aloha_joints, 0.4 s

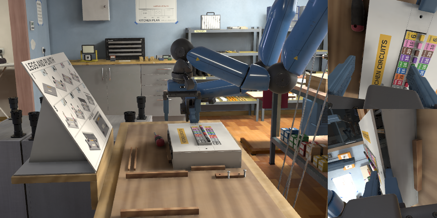R joints 5 8 73 71 -92 -10, 472 -37 85, 0 95 -32, 0 -32 -95, 13. L joints -13 20 93 6 -111 -75, 532 86 135, 0 -10 -99, -100 0 0, 94. Torso joints 794. Base. Camera 645 1301 414, -4 -98 -20, -100 5 -1
[-0.232, 0.345, 1.621, 0.107, -1.940, -1.303, 1.00, 0.082, 0.137, 1.273, 1.235, -1.598, -0.177, 0.14, 0.794, 0.000, 0.000, 0.000]

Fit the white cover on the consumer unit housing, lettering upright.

[-0.235, 0.349, 1.614, 0.106, -1.939, -1.301, 1.00, 0.095, 0.147, 1.243, 1.233, -1.603, -0.198, 0.14, 0.794, 0.000, 0.000, 0.001]
